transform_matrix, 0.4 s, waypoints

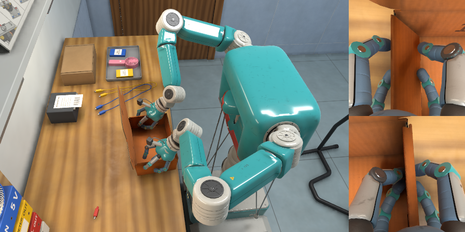R 491 -53 29, 65 0 -76, -53 -72 -45, 14, tips 0 -10 122, 18 0 120, 0 18 120, -11 0 120. L 465 159 52, 64 4 -77, 59 -66 46, 48, tips 0 28 123, 34 0 123, 0 -34 123, -30 0 124. Base. Camera 474 725 958, -11 -65 -75, -99 12 3
right matrix: 0.552 -0.527 0.647 0.491 -0.693 -0.721 0.004 -0.053 0.464 -0.450 -0.763 0.029; gripper: 0.014; thumb: 0.000 -0.010 0.122; index: 0.018 0.000 0.120; middle: 0.000 0.018 0.120; ring: -0.011 0.000 0.120
left matrix: 0.491 0.591 0.640 0.465 0.748 -0.662 0.037 0.159 0.446 0.461 -0.767 0.052; gripper: 0.048; thumb: 0.000 0.028 0.123; index: 0.034 0.000 0.123; middle: 0.000 -0.034 0.123; ring: -0.030 0.000 0.124
base: 0.000 0.000 0.000

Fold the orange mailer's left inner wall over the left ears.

right matrix: 0.551 -0.525 0.649 0.491 -0.694 -0.720 0.008 -0.051 0.463 -0.455 -0.761 0.029; gripper: 0.000; thumb: 0.000 -0.006 0.121; index: 0.016 0.005 0.119; middle: 0.001 0.013 0.118; ring: -0.011 0.000 0.119
left matrix: 0.488 0.595 0.639 0.465 0.748 -0.662 0.044 0.165 0.449 0.457 -0.768 0.039; gripper: 0.040; thumb: 0.000 0.020 0.123; index: 0.033 0.000 0.123; middle: 0.000 -0.032 0.123; ring: -0.023 0.000 0.123
